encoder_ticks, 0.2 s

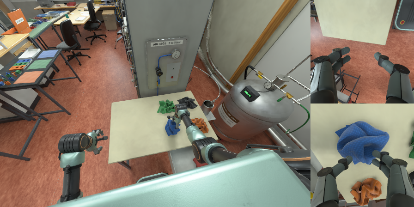R joints 19 4 57 4 -76 8, 504 -274 851, 0 1 -100, 98 -17 0, 47, tips 0 -32 146, 12 32 147, -12 32 147. L joints -15 9 131 7 -95 5, 399 258 1058, 35 0 -94, -94 0 -35, 58, tips 0 38 146, 12 -37 146, -12 -37 147. Torso joints 935. Base. Head -12 52. Camera 127 -15 1689, 60 -13 -79, -21 -98 0
2263,2095,2698,2098,1186,2135,47,0,-32,146,12,32,147,-12,32,147,1881,2146,3534,2128,965,2110,58,0,38,146,12,-37,146,-12,-37,147,935,0,0,2048,1912,2641

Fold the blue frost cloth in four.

2296,2091,2587,2090,1262,2136,47,0,-32,146,12,31,147,-12,32,147,1880,2146,3534,2129,965,2110,58,0,38,146,12,-37,147,-12,-36,147,935,0,0,2048,1913,2641
